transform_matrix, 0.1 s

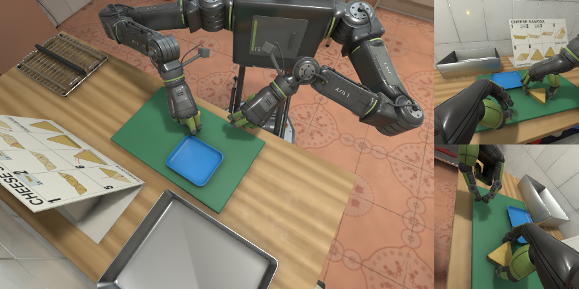R 387 -223 27, -1 0 -100, 86 52 -1, 51, tips 15 14 124, 24 79 126, 6 81 125, -10 41 61, -21 40 55. L 377 -90 67, -7 -61 -79, -94 30 -14, 2, tips 15 -38 123, 24 -55 124, 6 -56 124, -10 -41 61, -22 -40 55. Base. Camera 753 -46 632, -44 -12 -89, -19 98 -4
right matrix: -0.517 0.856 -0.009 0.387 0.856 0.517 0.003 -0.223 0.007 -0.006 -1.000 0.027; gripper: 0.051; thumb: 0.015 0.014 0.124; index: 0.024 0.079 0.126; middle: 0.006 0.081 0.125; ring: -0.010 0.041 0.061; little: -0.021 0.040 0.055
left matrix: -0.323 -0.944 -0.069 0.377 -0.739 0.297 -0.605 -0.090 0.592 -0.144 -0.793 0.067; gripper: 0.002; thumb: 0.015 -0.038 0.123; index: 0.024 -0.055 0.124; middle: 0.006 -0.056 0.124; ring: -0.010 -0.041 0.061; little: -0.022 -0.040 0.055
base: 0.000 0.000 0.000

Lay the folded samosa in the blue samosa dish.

right matrix: -0.518 0.856 -0.013 0.387 0.856 0.518 0.000 -0.222 0.007 -0.011 -1.000 0.033; gripper: 0.036; thumb: 0.015 0.018 0.125; index: 0.023 0.076 0.126; middle: 0.006 0.079 0.125; ring: -0.010 0.041 0.062; little: -0.021 0.040 0.056
left index: 0.023 -0.055 0.125; middle: 0.006 -0.055 0.124; ring: -0.011 -0.041 0.061; little: -0.021 -0.040 0.056
